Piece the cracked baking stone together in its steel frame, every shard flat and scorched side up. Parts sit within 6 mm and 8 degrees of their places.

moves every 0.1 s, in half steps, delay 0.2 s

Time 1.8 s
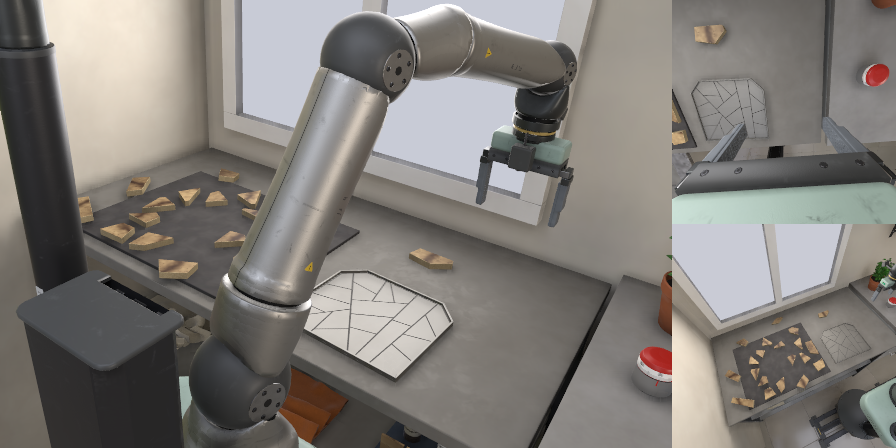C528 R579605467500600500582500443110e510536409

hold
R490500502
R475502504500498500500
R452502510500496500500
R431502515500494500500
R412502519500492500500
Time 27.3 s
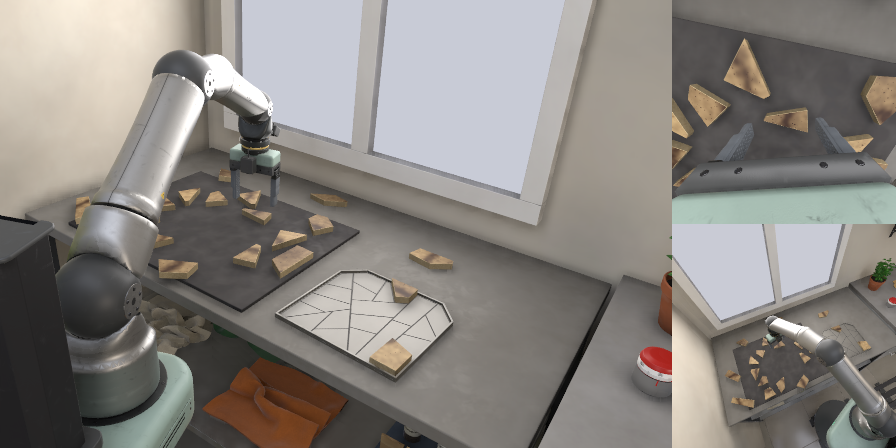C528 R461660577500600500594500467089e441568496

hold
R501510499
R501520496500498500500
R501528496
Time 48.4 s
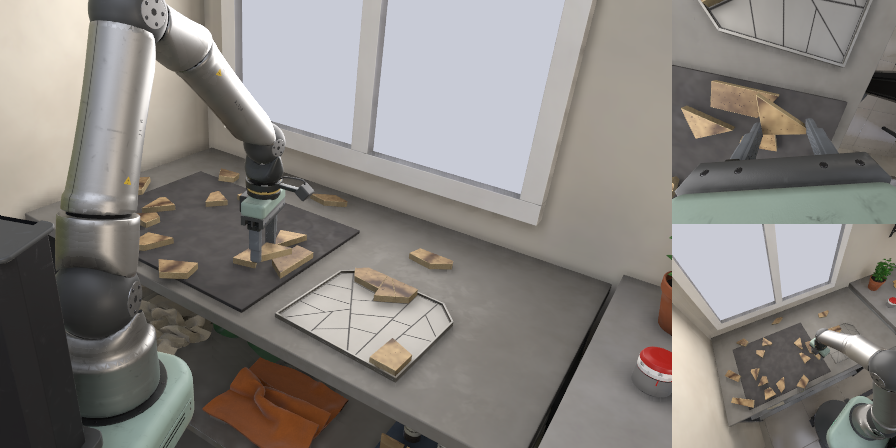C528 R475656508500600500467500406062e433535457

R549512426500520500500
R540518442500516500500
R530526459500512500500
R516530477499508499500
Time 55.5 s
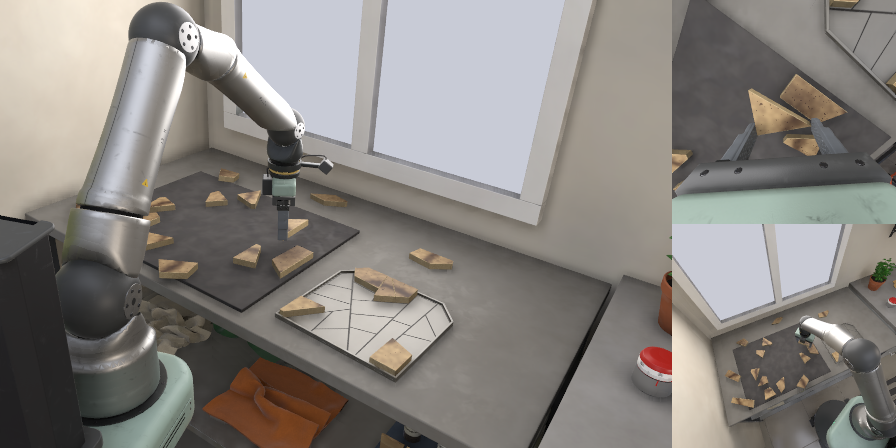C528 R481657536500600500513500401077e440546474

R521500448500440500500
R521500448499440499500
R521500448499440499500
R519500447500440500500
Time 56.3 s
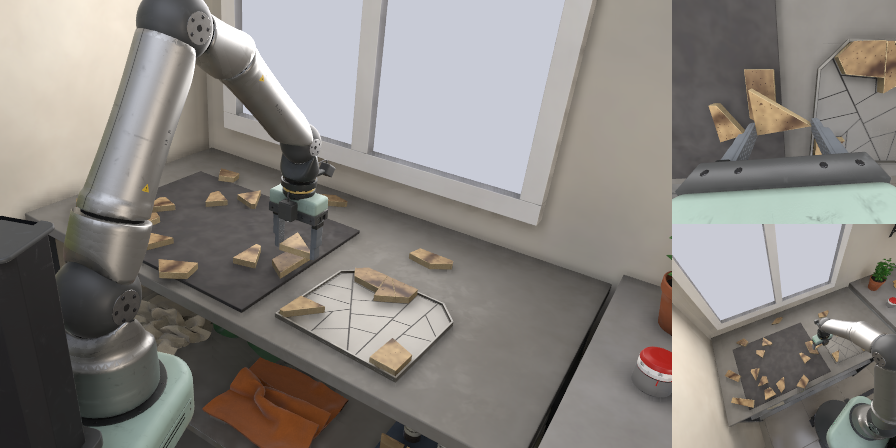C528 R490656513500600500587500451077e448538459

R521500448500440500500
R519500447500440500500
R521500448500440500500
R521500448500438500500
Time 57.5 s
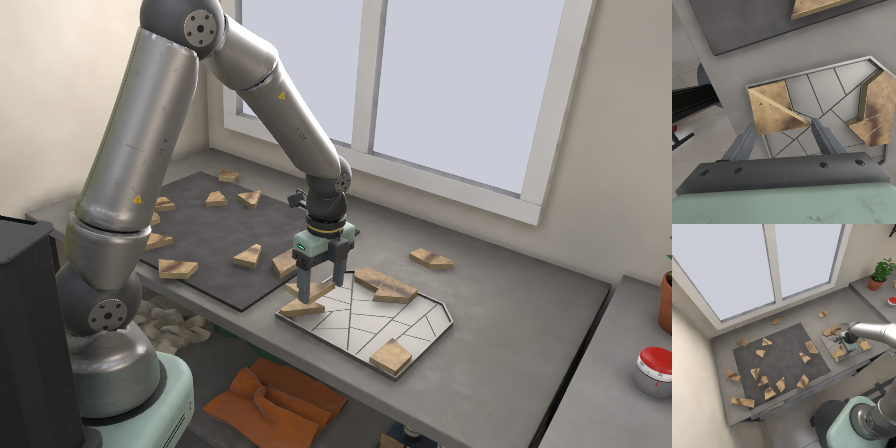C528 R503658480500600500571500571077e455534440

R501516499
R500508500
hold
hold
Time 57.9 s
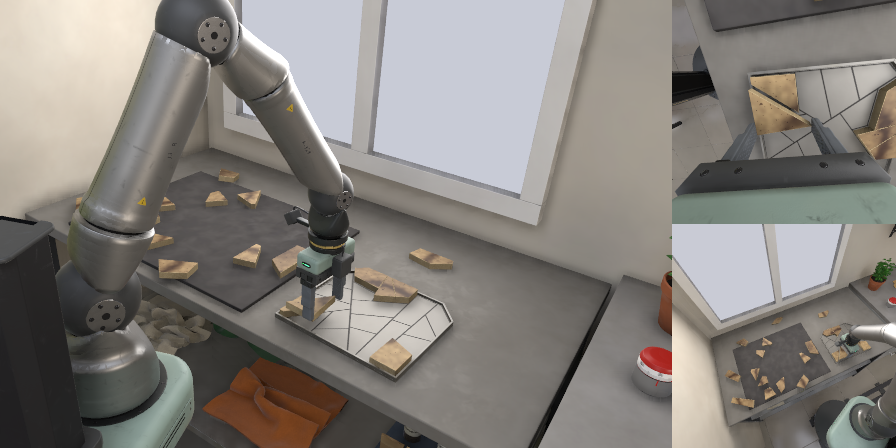C528 R504664477500600500561500579077e459536441

R500502500
R500506500
R500512500
R500516500
R499516499
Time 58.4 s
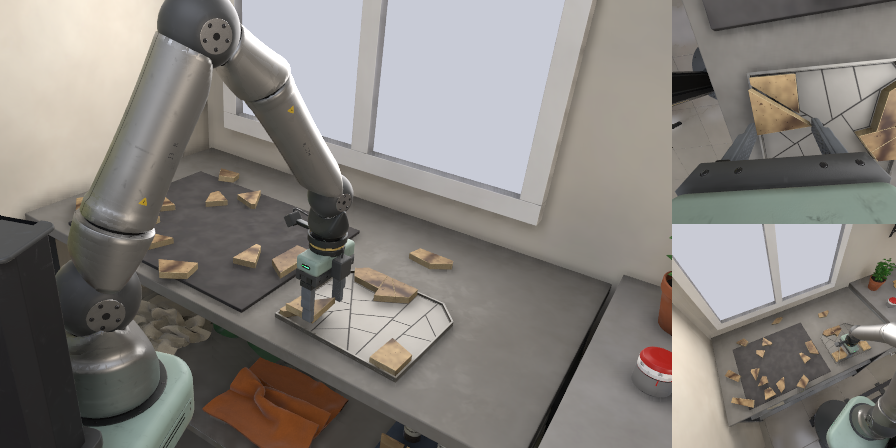C528 R504665477500600500561500579077e460536441

R499514499
R494512500
R490508502
hold
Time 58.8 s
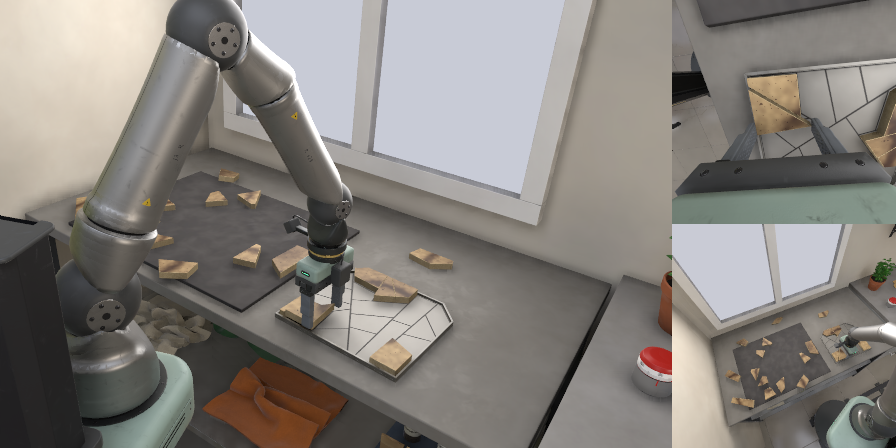C528 R504669477500600500561500579077e462537443

hold
hold
R500500500500500500510
R500500500500500500506
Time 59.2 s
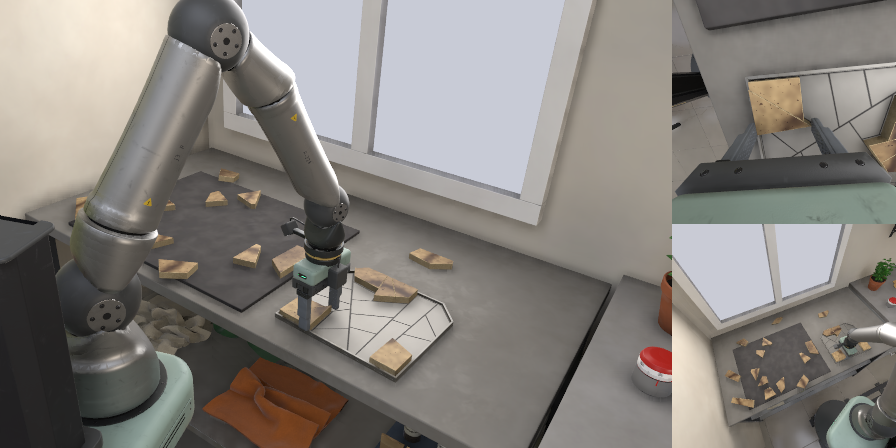C528 R503670477500600500561500579077e462538443

hold
hold
R500492500
R500478500
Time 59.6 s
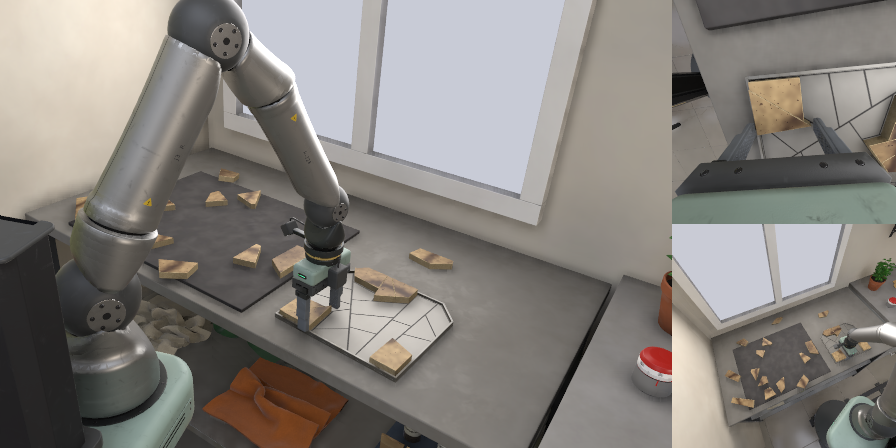C528 R503670477500600500561500579083e462538443

R496458507500502500500
R488442519500504500500
R476440541500508500500
R463450564500516500500
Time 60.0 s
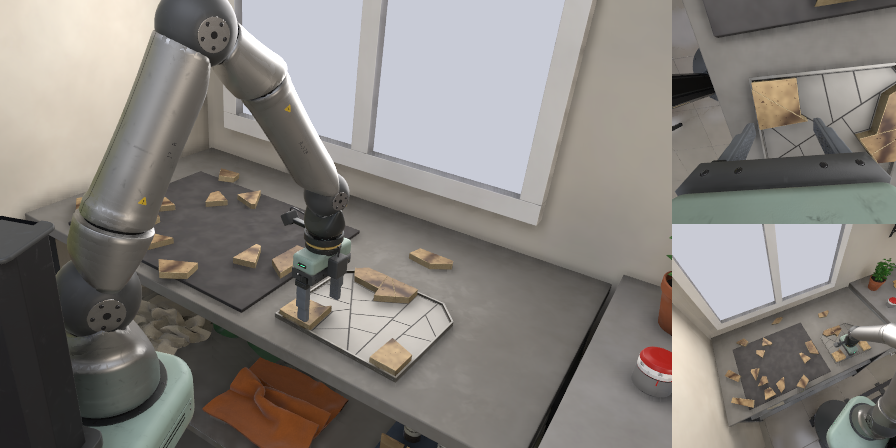C528 R502663478500600500562500579083e459536441

R452466581499520501500
R447482587499522501500
R447494590500522500500
R447498590500522500500
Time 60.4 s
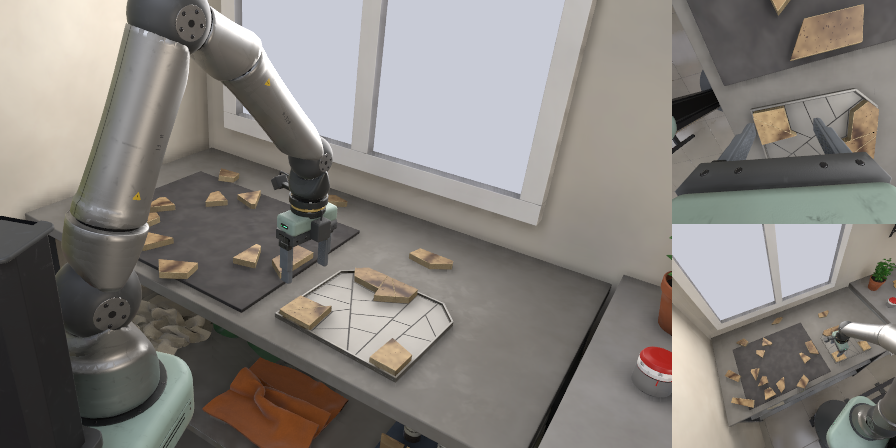C528 R495654490500600500569500572083e451533442

R446500591500522500500
R446500591500522500500
R446500591501522501500
R446500591501522501500
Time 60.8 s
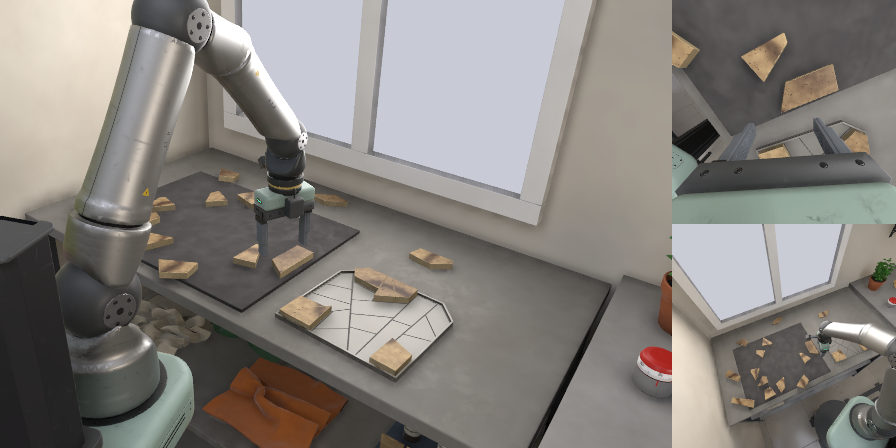C528 R481653513500600499582500557083e449535451

R447500590501522499500
R447500590500522500500
R446500591501524501500
R446502591501524501500
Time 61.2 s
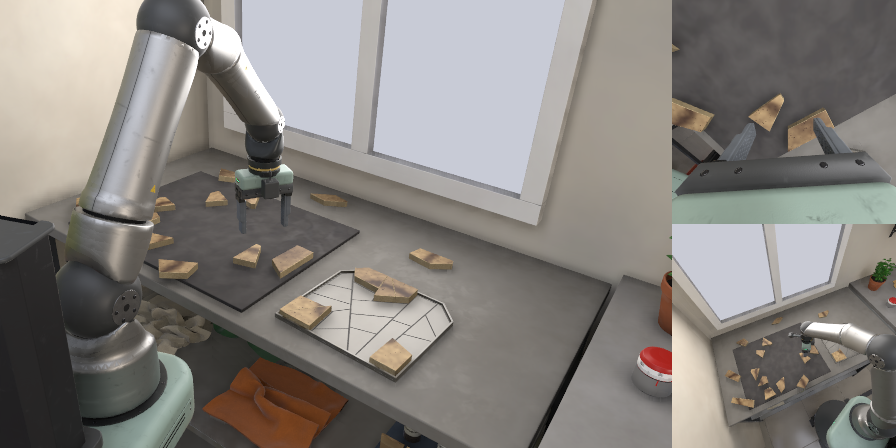C528 R470653533500600500590500543083e447540462

R444500590500522500500
R447500590501522499500
R447502590501522499500
R447500590500522500500
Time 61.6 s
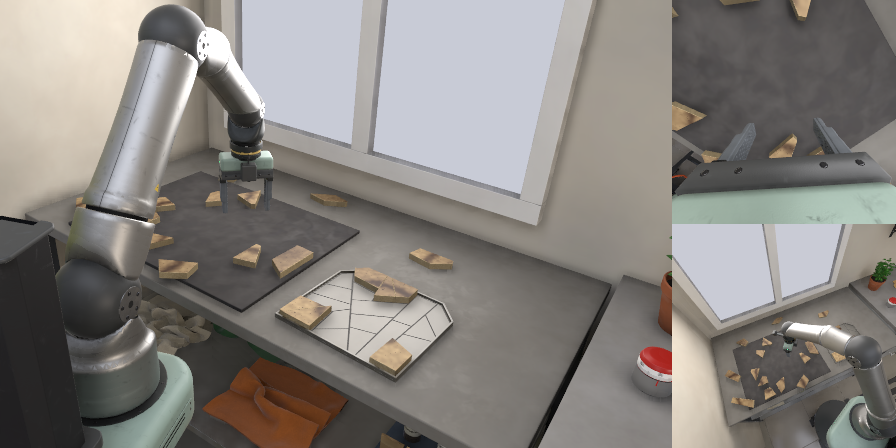C528 R458653553500600499597500526083e443547475

R446502591501522501500
R446504591503522500500
R448506586501520499500
R454508577500518500500
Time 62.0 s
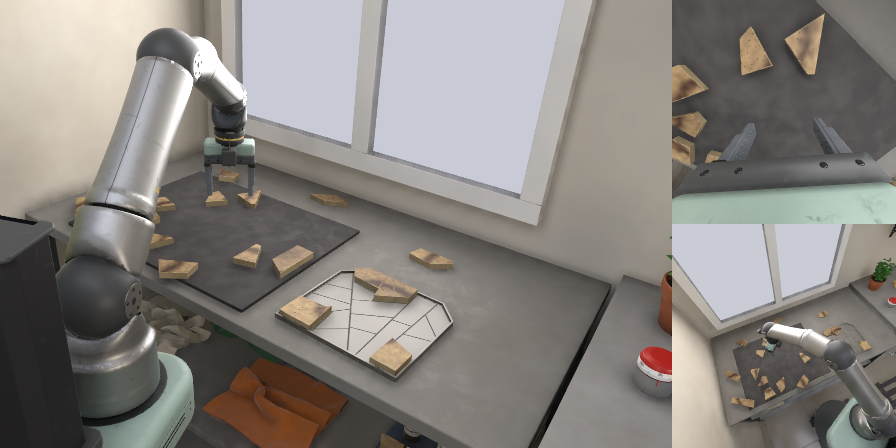C528 R447653571500600500599500511083e438558489

R463516561501516501500
R474526546501512501500
R486528527
R495524512
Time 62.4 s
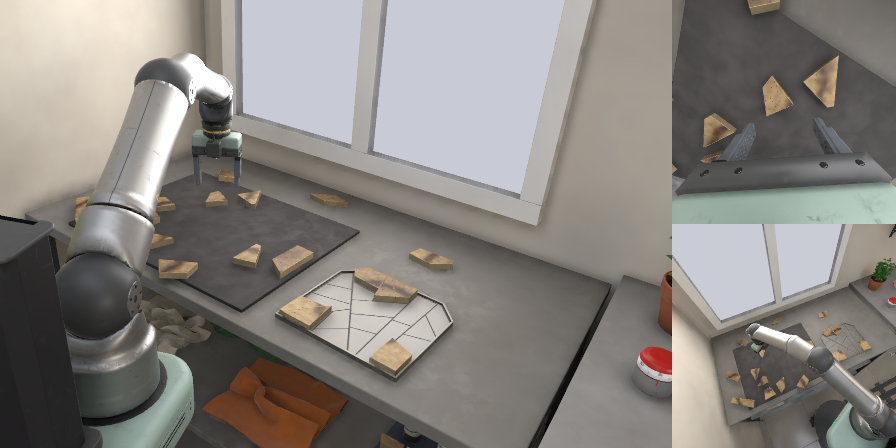C528 R436656588500600500600500495083e432572500

R499514501501500499500
hold
R500502500
hold
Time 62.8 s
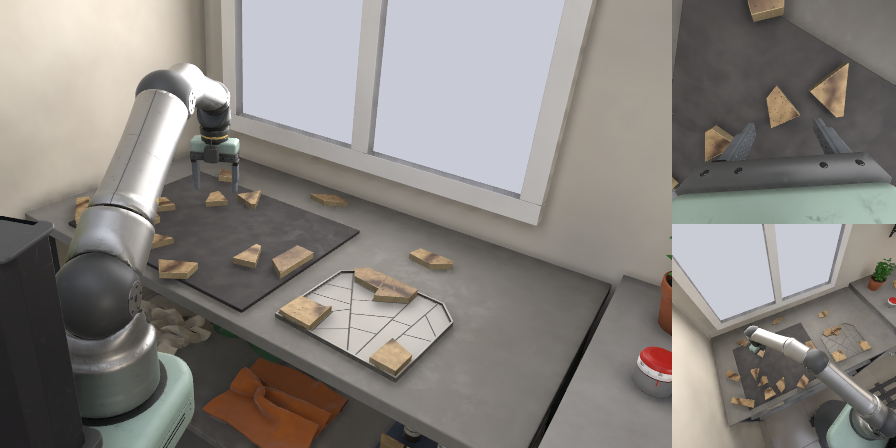C528 R435660591500600500600500494083e431578504

hold
R501510499500500500481
R501522499
R501532499
R500532500
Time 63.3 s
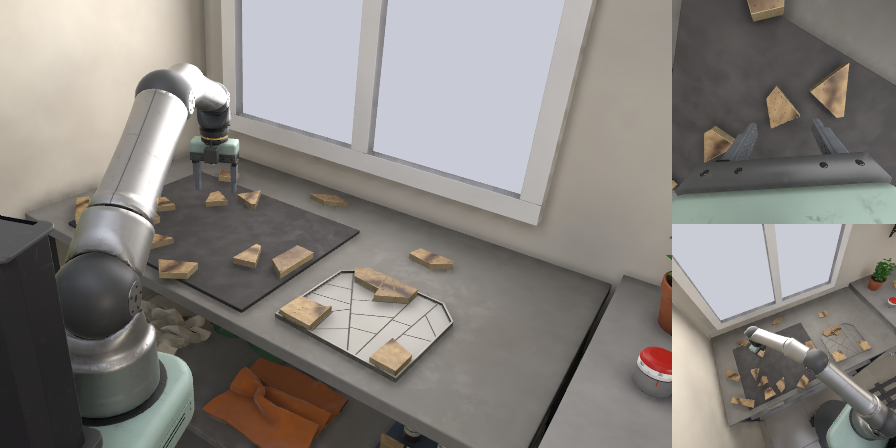C528 R435661591500600500600500494064e431578504

R500526500
R500518500
hold
hold
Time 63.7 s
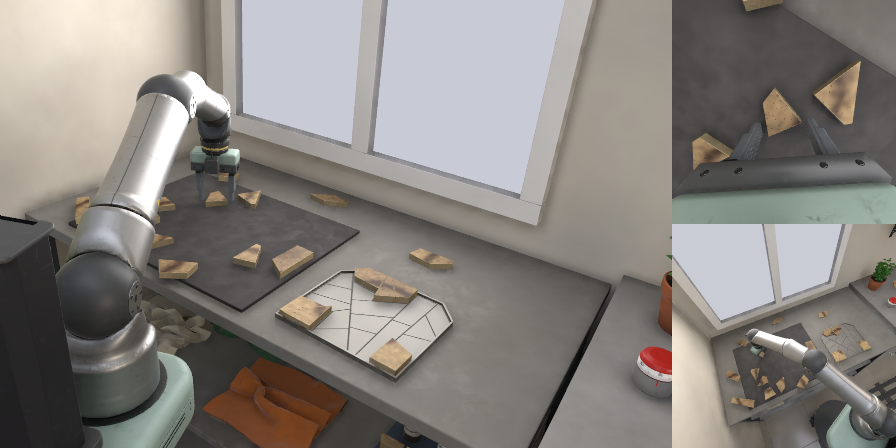C528 R435667591500600500600500494064e431580505

hold
R500500500500498500460
R500500500500498500460
R500500500500500500460
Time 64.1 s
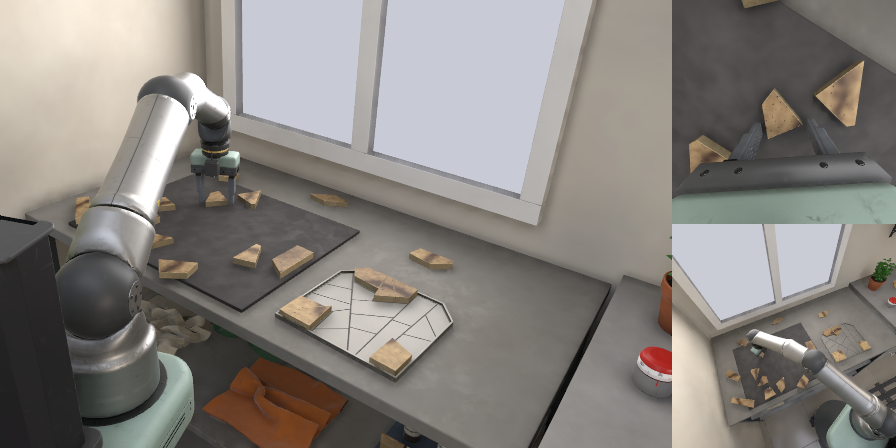C528 R435668591500600500600500494064e431581505

R500500500500500500490
R500492500500500500490
R500478500500500500490
R508460491500502500500
R523448475500506500500
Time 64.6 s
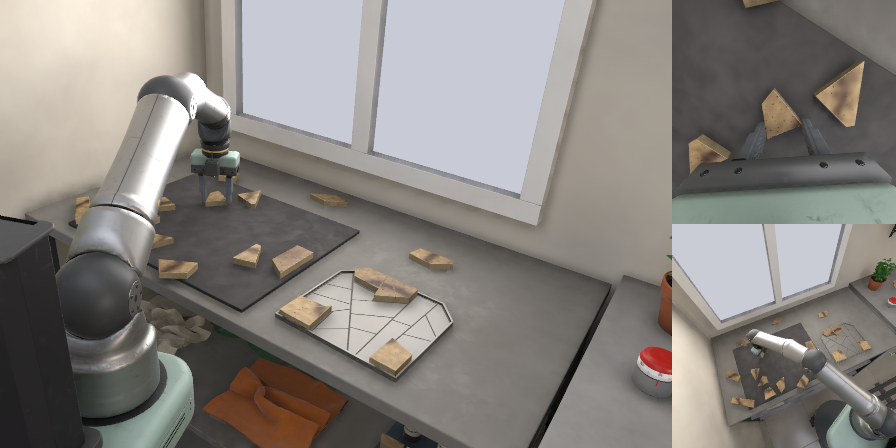C528 R435668591500600500600500495051e431580505

R544452456500510500500
R558468437499512501500
R569484425499516501500
R573492421500516500500
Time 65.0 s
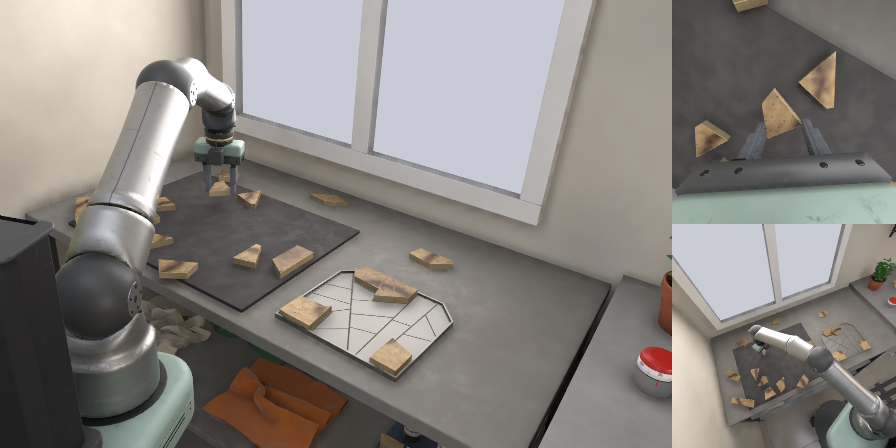C528 R440658585500600500600500490051e433571500

R575496422500516500500
R575498422500516500500
R575500422500516500500
R572498422499516499500
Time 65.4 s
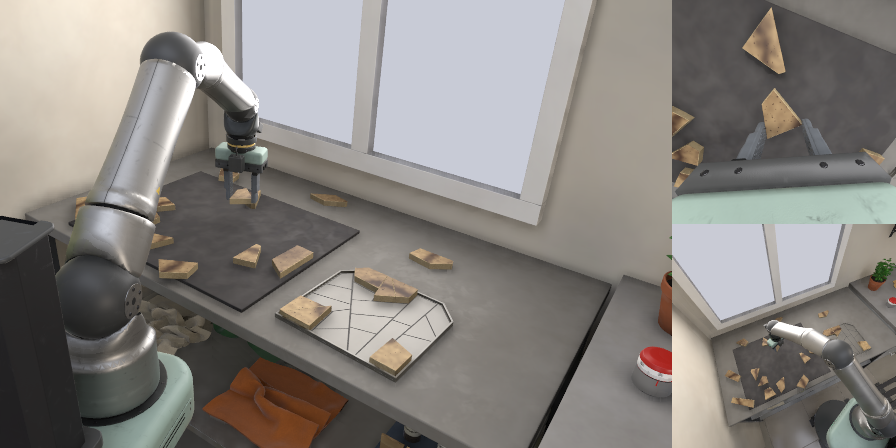C528 R456656569500600500598500479051e439558489

R573498423497516500500
R575500422499516501500
R575500422500516500500
R573500421500516500500
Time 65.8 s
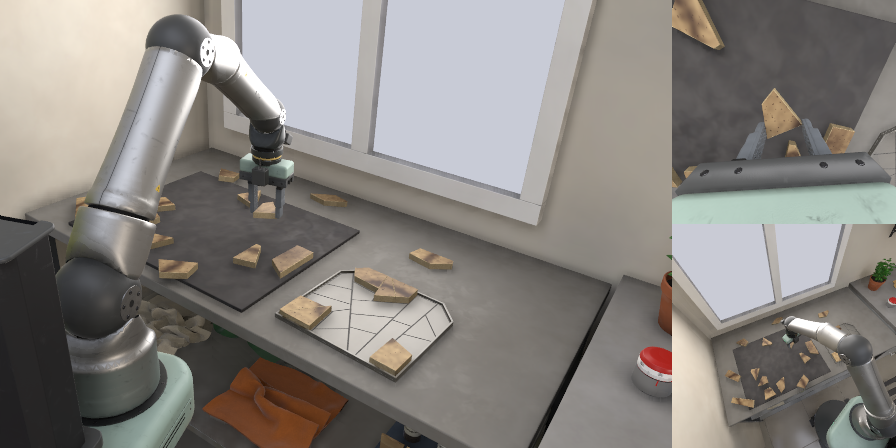C528 R472656551500600500594500467051e445550479

R572500422500516500500
R575500422500518500500
R573500423499516499500
R572502422499516499500
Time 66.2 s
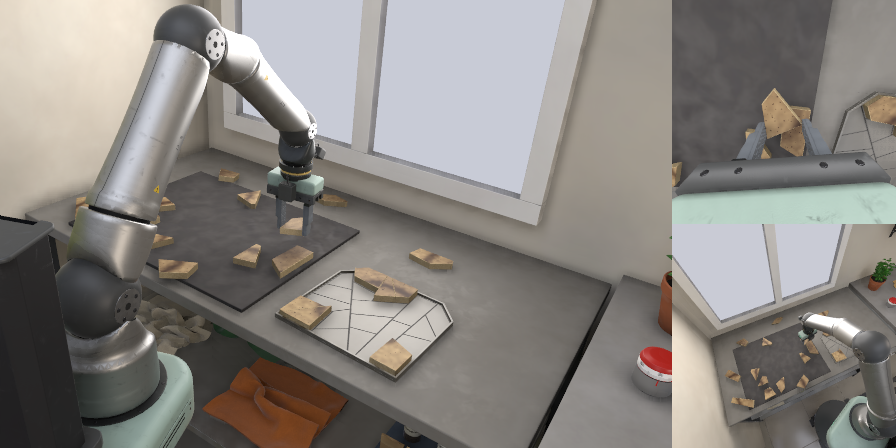C528 R487656536500600500590500457051e450546470

R569506425500516500500
R565510432500514500500
R552518444500512500500
R535528462500508500500
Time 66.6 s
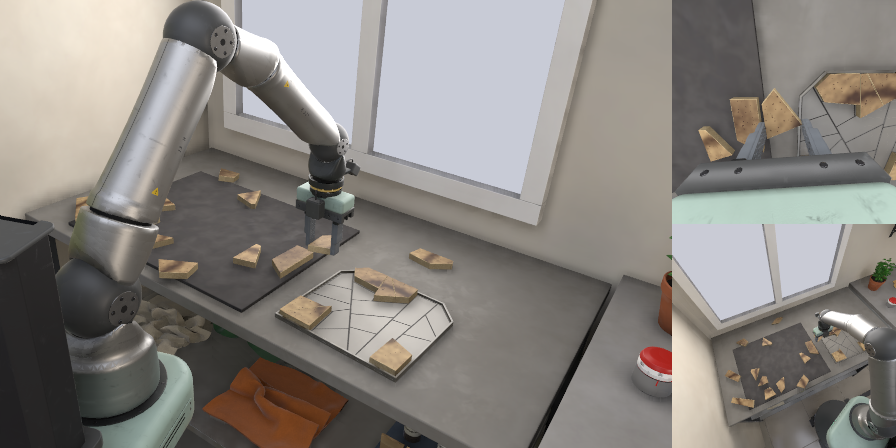C528 R505657517500600500583500444051e456544464

R522530479
R508526491
R501516499
R500506500500502500500
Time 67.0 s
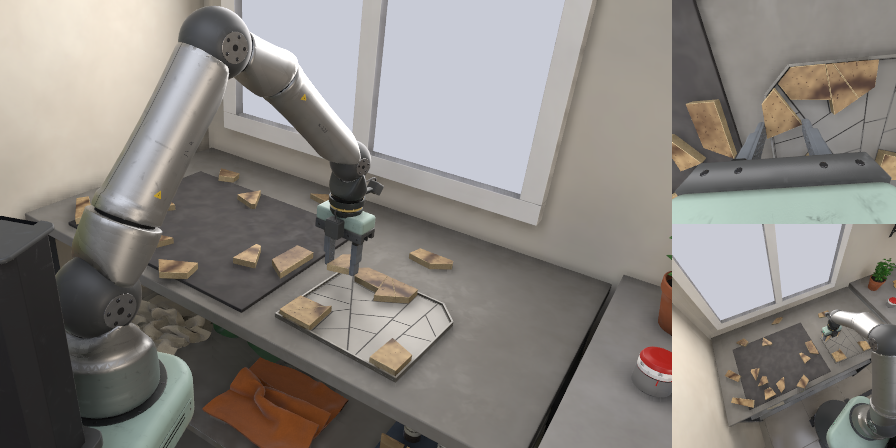C528 R513662508500600500580500439051e461545463

hold
hold
R499502501500498500500
R499506501
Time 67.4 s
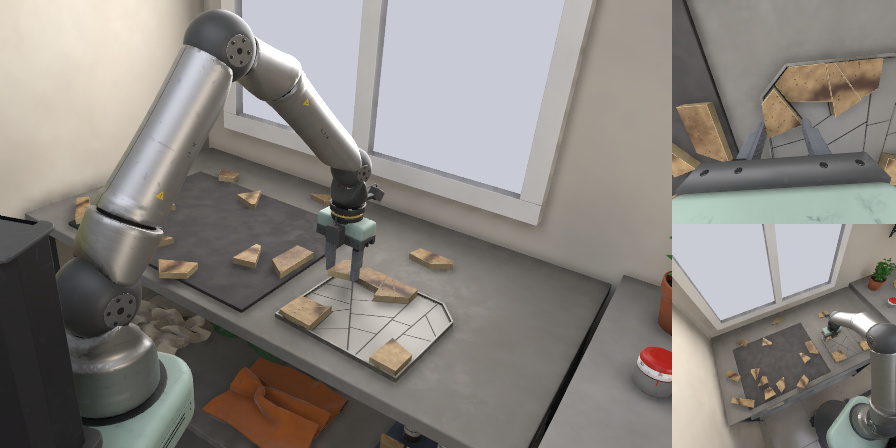C528 R513665508500600500579500439051e462546464

R500512500
R500516500
R500516500
R500514500
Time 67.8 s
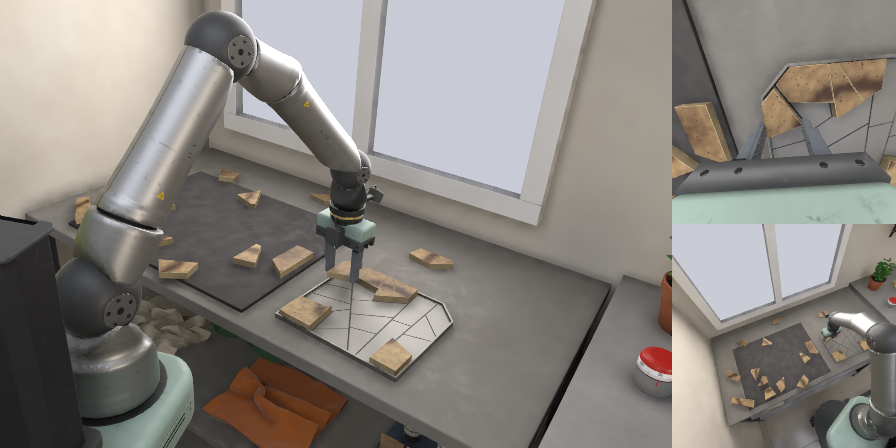C528 R513666508500600500580500440051e462547464

R500510503
R497508506
hold
hold
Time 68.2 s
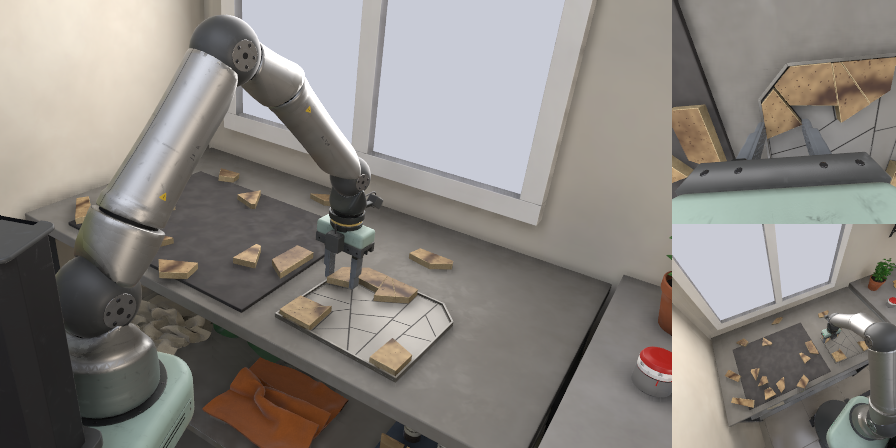C528 R513669508500600500580500439051e464548466

hold
R500500500500500500510
R500500500500500500506
hold
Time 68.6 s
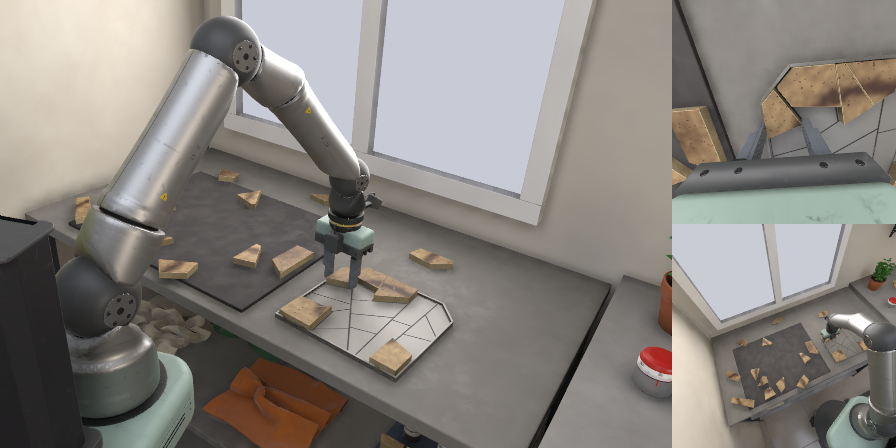C528 R513670508500600500580500440051e464548466

hold
R500492500
R500476500
R493456505500498500500
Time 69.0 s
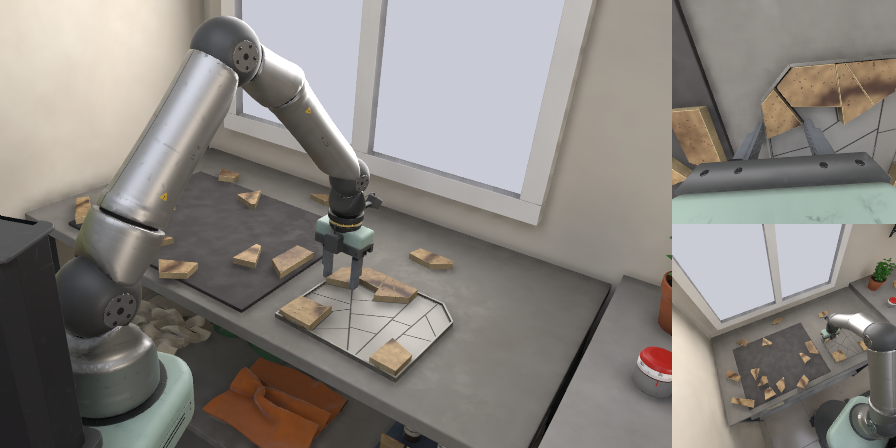C528 R513670508500600500580500440057e464548466

R479440516500496500500
R457438531500494497500
R435450546500490497500
R420468557500488497500
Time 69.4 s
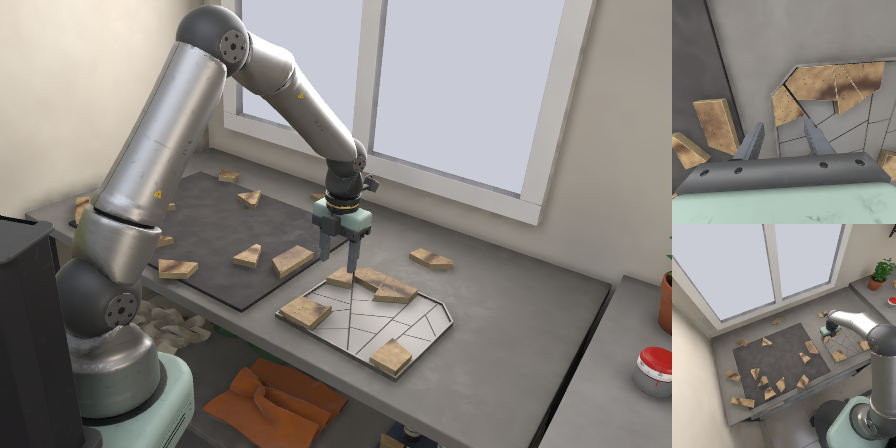C528 R510659511500600500581500441057e459545463

R415486563500488497500
R411496564501488499500
R411498564503486497500
R412500563503486497500
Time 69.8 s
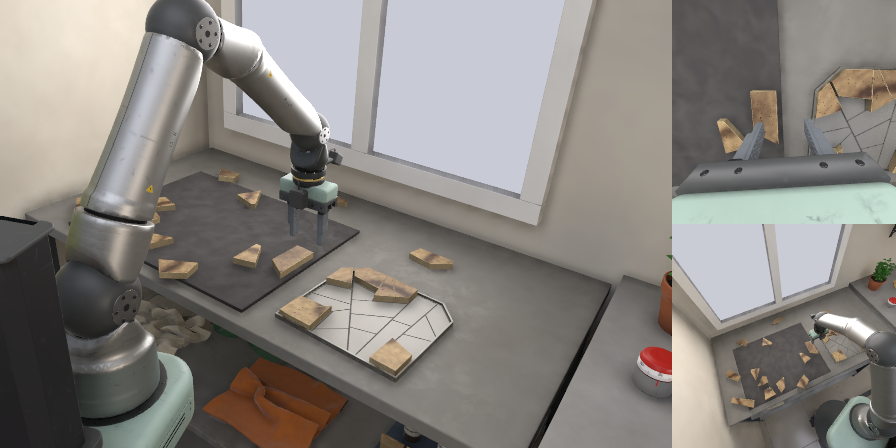C528 R492653524503600501586498448057e450541463

R411500564501486499500
R412500566501486499500
R412500566503486497500
R411500564503488497500
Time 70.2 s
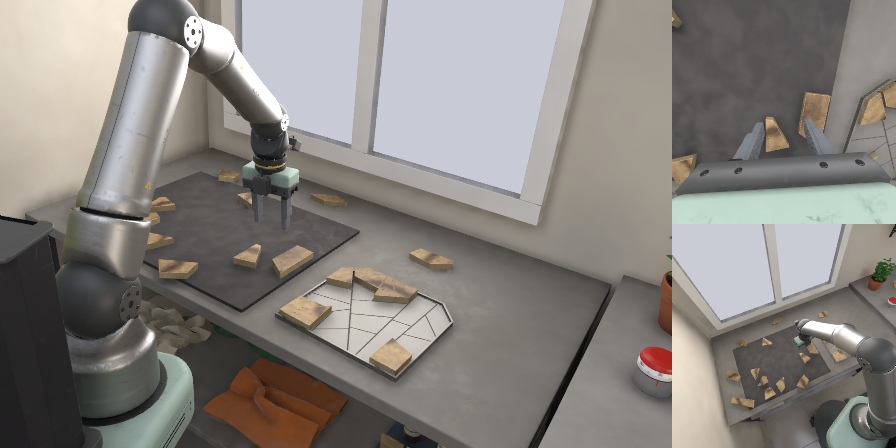C528 R475653536504600502590497456057e442542468

R411500564503488497500
R411500564503486497500
R411500564503486500500
R412500566503486500500
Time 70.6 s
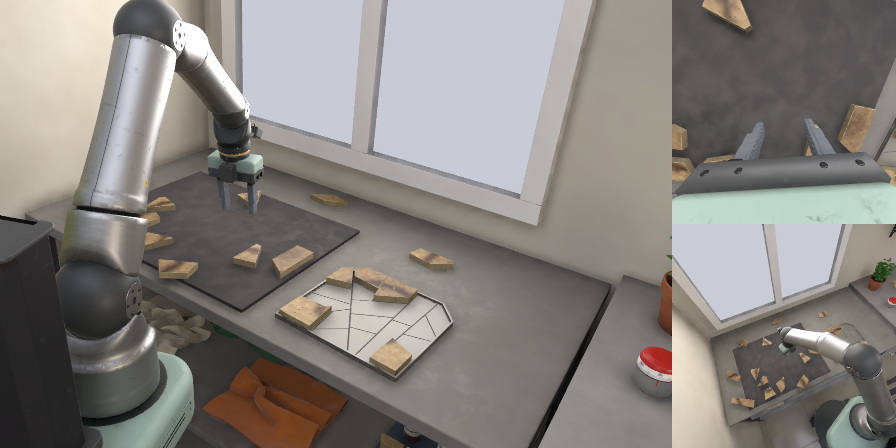C528 R453653552506600504594495467057e435545474

R413500564503486497500
R411502564503488497500
R409500566504488498500
R411500564504486498500
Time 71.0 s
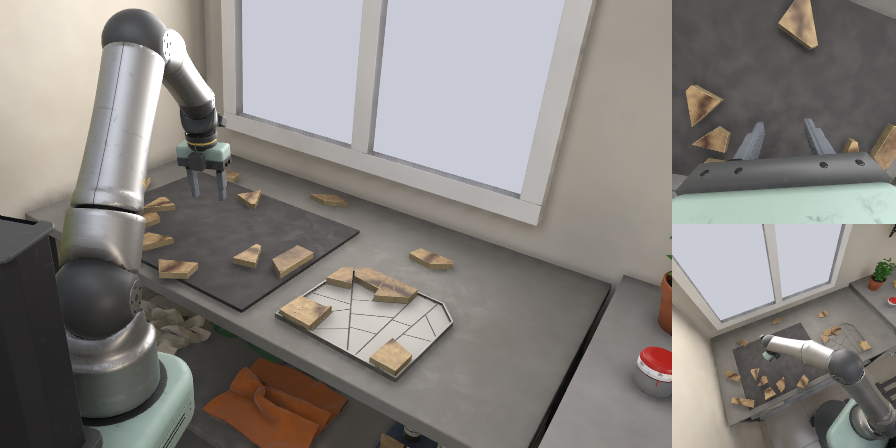C528 R433653567507600507597494477057e427550482

R411500564504486498500
R411502564504486498500
R411500564504486498500
R411500564504486498500
